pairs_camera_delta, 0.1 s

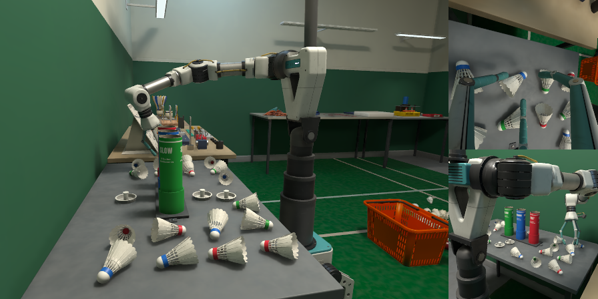R -294 14 1387, 26 82 51, 96 -15 -24, 78, tips 0 -45 200, 39 23 200, -39 23 200. Base. Camera 374, 2 -98 -20

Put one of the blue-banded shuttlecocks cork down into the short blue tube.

position x=-1 y=+15 z=+4 rotation rx=-0.1 ry=+1.0 rz=+0.1 grip=-11 thumb thumb_x=+0 thumb_y=+6 thumb_z=-1 index index_x=-7 index_y=-4 index_z=-1 middle middle_x=+7 middle_y=-4 middle_z=-1 | base forward=+0 left=+0 turn_left=+0.0
